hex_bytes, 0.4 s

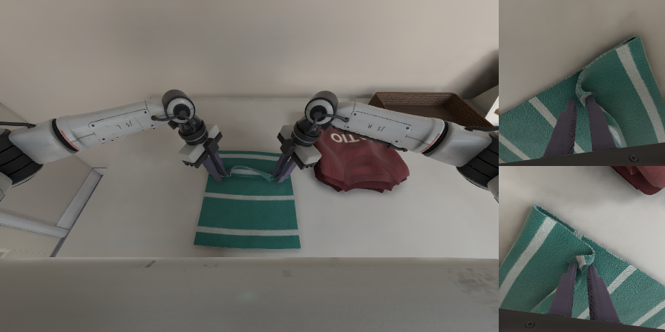R 100 485 289, -24 96 -11, 40 0 -91, 18. L -100 485 293, 23 97 -11, 43 0 90, 18. Base. Head 0 56. Camera 1312, 0 83 56, 100 0 0

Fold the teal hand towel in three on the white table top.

7E986581183081C8C8DC97E979B8117CD81B73CDC1800800800800800
